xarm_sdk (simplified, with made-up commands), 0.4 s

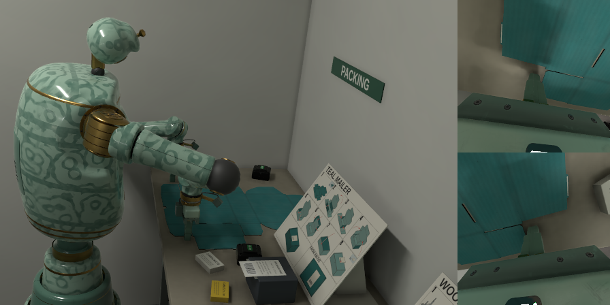R 344 -100 12, -1 2 -100, -15 -99 -1, 0. L 400 345 17, 0 -1 -100, -13 -99 1, 0. Base. Camera -111 -1577 869, 34 88 -34, 94 -32 10
right.set_servo_cartesian([343.7, -99.9, 12.1, -179.2, 0.6, -8.5])
right.set_gripper_position(0)
left.set_servo_cartesian([400.1, 345.1, 16.9, 179.6, 0.2, -7.2])
left.set_gripper_position(0)
base.move(0.0, 0.0, 0.0)

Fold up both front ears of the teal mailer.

right.set_servo_cartesian([343.3, -100.6, 5.8, -179.3, 1.0, -8.5])
left.set_servo_cartesian([398.6, 345.7, 5.4, 179.7, 0.3, -7.2])
base.move(-0.1, 0.1, 0.0)
